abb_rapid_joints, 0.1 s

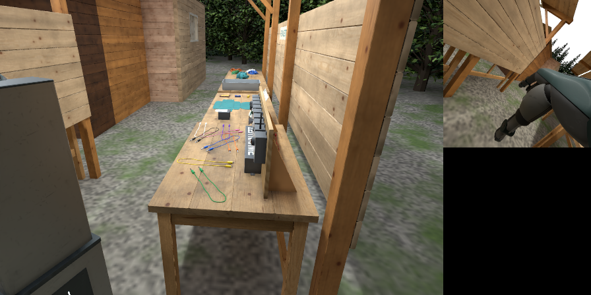R joints 32 97 133 -115 3, 309 -137 958, 42 -23 -88, 72 -51 47, 72, tips 15 -12 123, 16 106 124, 6 44 74. Torso joints 936. Base. Camera -805 257 1509, 43 -81 -39, -88 -47 1
MoveAbsJ [32.2,96.6,133.3,-115.1,3.1], vmax, fine, tool0;
g_MoveTo 72.0;
Set_thumb [15.1,-12.3,123.0];
Set_index [15.5,105.5,123.8];
Set_middle [6.2,43.9,74.1];
Set_torso [936.5];
Set_base [0.0,0.0,0.0];

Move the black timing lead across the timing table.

MoveAbsJ [32.4,96.5,133.3,-114.9,3.0], vmax, fine, tool0;
g_MoveTo 71.7;
Set_thumb [15.0,-12.0,123.1];
Set_index [15.7,105.6,124.2];
Set_middle [6.2,43.9,73.9];
Set_base [34.2,-1.1,-4.1];
